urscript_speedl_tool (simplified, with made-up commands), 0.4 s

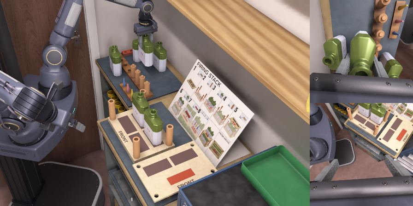R -275 860 848, 21 84 50, 93 0 -38, 110. L -33 1082 1647, 1 100 0, -90 1 -43, 46. Base. Camera 1300, 1 67 74, 100 -1 0

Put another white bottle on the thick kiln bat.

right: speedl(in_tool([0.000, 0.000, 0.000, 0.00, 0.00, 0.00]), a=5)
right: rq_move(0)
left: speedl(in_tool([0.176, 0.095, -0.114, 0.00, 0.00, 0.00]), a=5)
left: rq_move(162)
set_base([0.000, 0.000, 0.000])
